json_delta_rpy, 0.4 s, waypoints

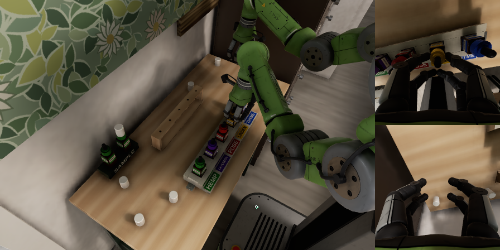R 492 -366 113, 3 0 -100, 24 97 0, 43, tips 18 -29 146, 18 30 146, -18 29 146, -18 -29 147. L 362 -87 86, 0 0 -100, -23 -97 0, 26, tips 20 21 147, 18 -21 147, -18 -8 143, -18 6 143. Base. Camera 208 511 763, 32 -53 -78, -84 -54 2

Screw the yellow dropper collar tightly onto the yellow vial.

{"right": {"position": {"x": 100.1, "y": -29.0, "z": -42.4}, "rotation": {"roll": -0.8, "pitch": -4.2, "yaw": 3.2}, "thumb": {"thumb_x": 0.0, "thumb_y": -0.7, "thumb_z": -0.1}, "index": {"index_x": 0.0, "index_y": 0.1, "index_z": -0.1}, "middle": {"middle_x": 0.0, "middle_y": -0.6, "middle_z": -0.3}, "ring": {"ring_x": 0.0, "ring_y": -0.1, "ring_z": -0.1}}, "left": {"position": {"x": 0.3, "y": 2.7, "z": 28.3}, "rotation": {"roll": 0.0, "pitch": 0.1, "yaw": -0.3}, "grip": 0.34, "thumb": {"thumb_x": -1.4, "thumb_y": 11.7, "thumb_z": 0.1}, "index": {"index_x": 0.0, "index_y": -10.1, "index_z": 0.1}, "middle": {"middle_x": 0.0, "middle_y": -16.6, "middle_z": 3.1}, "ring": {"ring_x": 0.0, "ring_y": 19.0, "ring_z": 3.0}}, "base": {"forward": 0.1, "left": 0.0, "turn_left": 0.0}}
